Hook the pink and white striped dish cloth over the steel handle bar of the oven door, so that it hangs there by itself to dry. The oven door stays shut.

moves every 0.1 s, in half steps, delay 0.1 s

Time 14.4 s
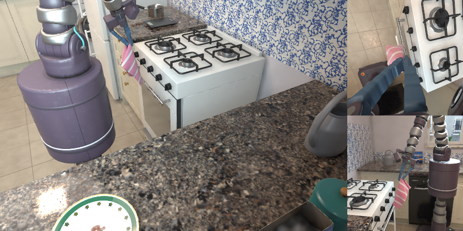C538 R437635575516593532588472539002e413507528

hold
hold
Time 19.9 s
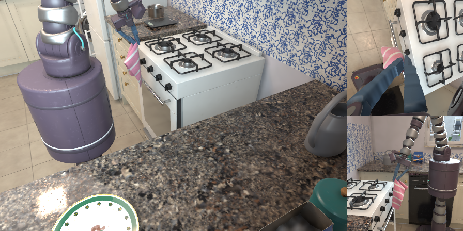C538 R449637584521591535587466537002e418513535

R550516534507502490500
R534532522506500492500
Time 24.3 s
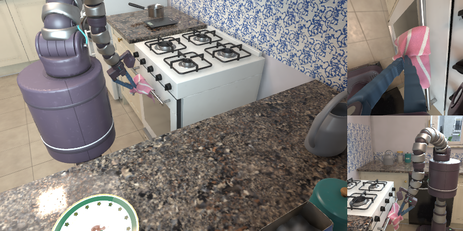C538 R434708584536590525581457540002e402578563

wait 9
R500496497500500500530
hold
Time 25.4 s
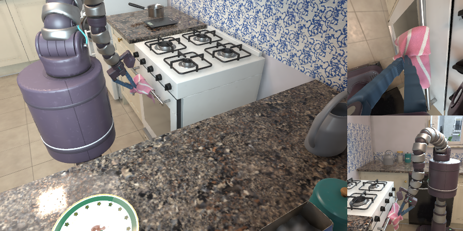C538 R434708584536590525581457540002e402578563

hold
hold
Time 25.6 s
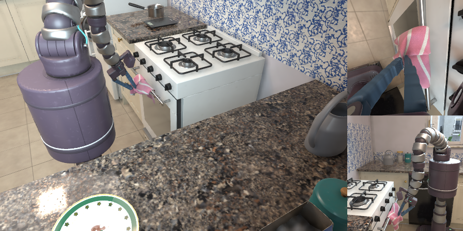C538 R434708584536590525581457540023e402578563

hold
R498496499
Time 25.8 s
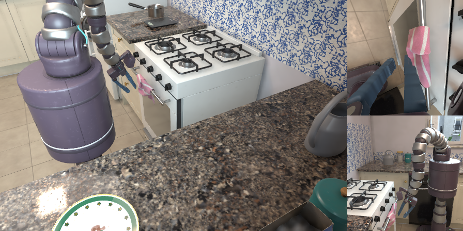C538 R434708584536590525581457540032e402578563

R498494499500500500532
R500492497
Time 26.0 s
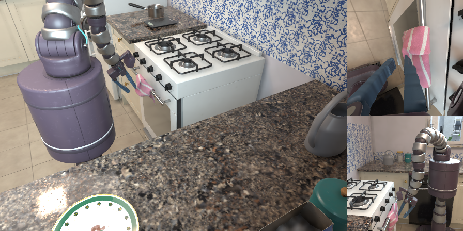C538 R434708584536590525581457540032e402577563

R498490496500500500535
R492488494
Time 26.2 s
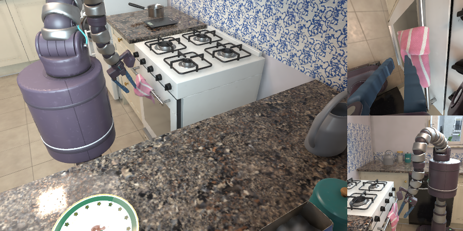C538 R434707584536590525581457540044e402577563

R481478489500500500514
R471466482
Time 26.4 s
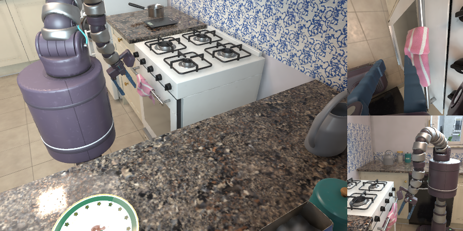C538 R433706583536590525581457540067e402576563

R465452480502500501505
R464438481
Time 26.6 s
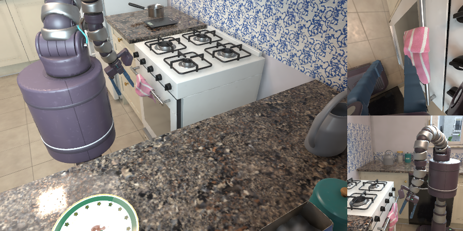C538 R429702581535590525581457540080e398570561

R465426480502500501500
R469418482
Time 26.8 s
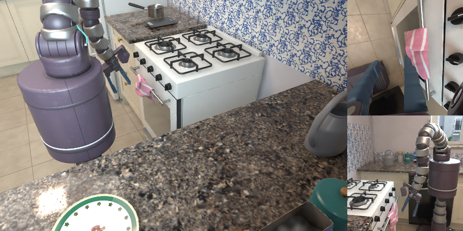C538 R425696579534590526581458540081e397566560

R470414483499500502500
R472418484
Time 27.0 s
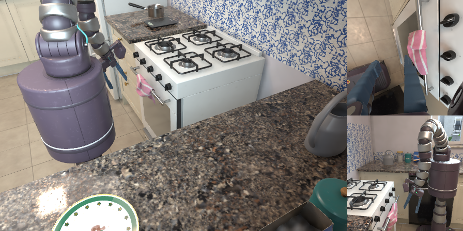C538 R420686576533590527581458541081e393553555

R478432486500502500500
R485454489
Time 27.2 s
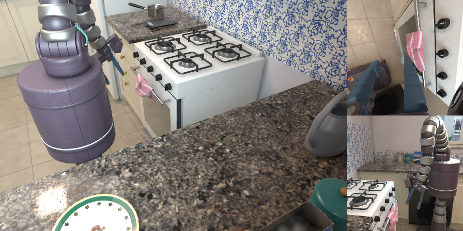C538 R418679576532591528582459541081e391548553

R494476491
hold
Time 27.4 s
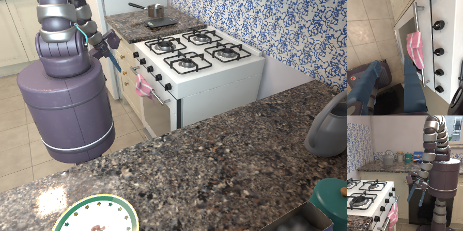C538 R416673574532591528582459540081e387543550

hold
hold
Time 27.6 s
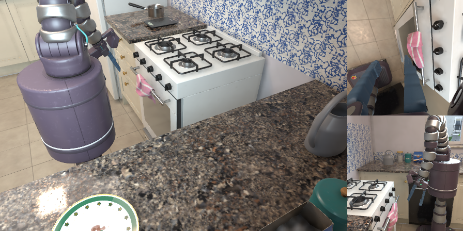C538 R416673574532591527582459540081e386543550

hold
hold
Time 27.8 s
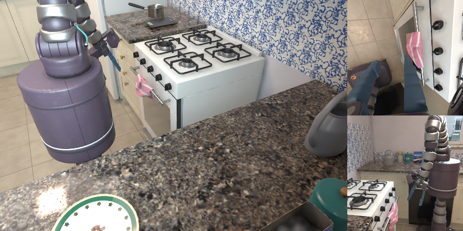C538 R416673574532591527582459540081e386543550

hold
hold
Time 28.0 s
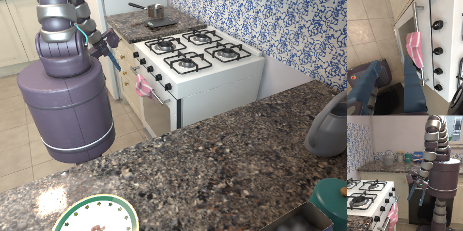C538 R416673574532591527582459540081e386543550

hold
hold
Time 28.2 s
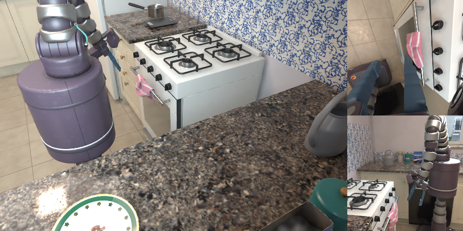C538 R416673574532591527582459540081e386543550

hold
hold
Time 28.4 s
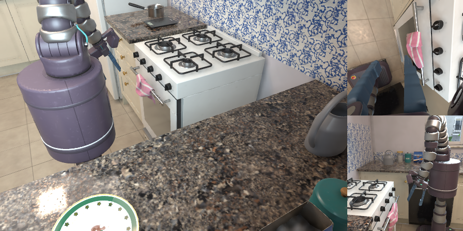C538 R416673574532591527582459540081e386543550

hold
hold
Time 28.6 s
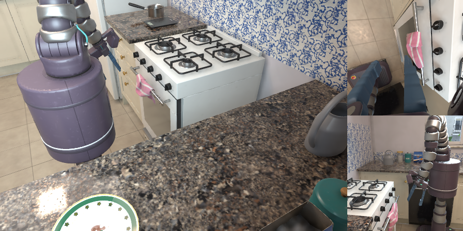C538 R416673574532591527582459540081e386543550

hold
hold
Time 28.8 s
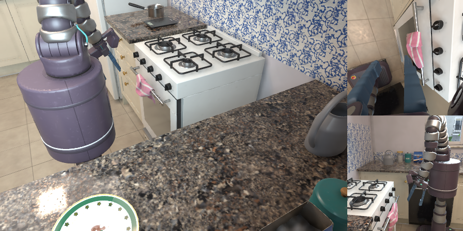C538 R416673574532591527582459540081e386543550

done
